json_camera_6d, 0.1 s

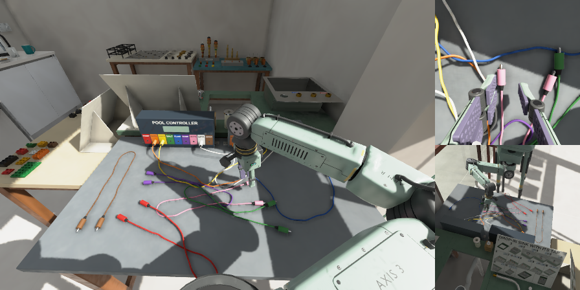R 110 117 588, 17 73 67, 31 60 -74, 33. Base. Camera 515, 0 -77 -63
{"arm": {"position": [0.110, 0.117, 0.588], "rotation": [0.934, -0.335, 0.121, 0.311, 0.602, -0.736], "gripper": 0.033}, "base": [0.000, 0.000, 0.000]}

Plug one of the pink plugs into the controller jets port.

{"arm": {"position": [0.110, 0.116, 0.589], "rotation": [0.932, -0.343, 0.119, 0.315, 0.603, -0.733], "gripper": 0.033}, "base": [0.000, 0.000, 0.000]}
